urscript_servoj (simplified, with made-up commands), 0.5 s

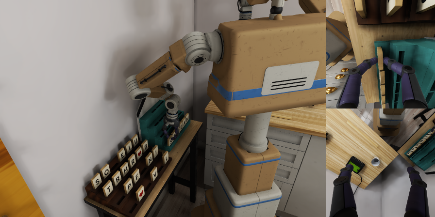R joints 126 3 -106 80 -84 38 73, 397 -101 1304, 0 0 -100, 0 100 0, 126, tips 0 -74 146, 0 74 147. L joints 32 52 -75 102 -60 -45 -4, 248 351 879, 7 9 -99, 61 78 12, 10, tips 0 13 146, 0 -13 147. Torso joints 716. Base. Camera -705 515 1646, 85 -12 -51, -18 -98 -6
right: servoj([2.2019, 0.0532, -1.8546, 1.3897, -1.4619, 0.6608, 1.2808])
right: rq_move(0)
right: set_thumb([0.000, -0.074, 0.146])
right: set_index([0.000, 0.074, 0.147])
left: servoj([0.5563, 0.9116, -1.3092, 1.7868, -1.0404, -0.7875, -0.0644])
left: rq_move(235)
left: set_thumb([0.000, 0.013, 0.146])
left: set_index([0.000, -0.013, 0.147])
set_torso([0.716])
set_base([0.000, 0.000, 0.0000])

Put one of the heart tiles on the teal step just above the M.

right: servoj([2.2022, 0.0542, -1.8538, 1.3915, -1.4620, 0.6604, 1.2818])
left: servoj([0.5820, 0.9513, -1.2852, 1.8762, -1.1424, -0.7813, 0.0289])
left: rq_move(211)
left: set_thumb([0.000, 0.019, 0.146])
left: set_index([0.000, -0.019, 0.147])
set_base([0.000, 0.000, 0.0001])
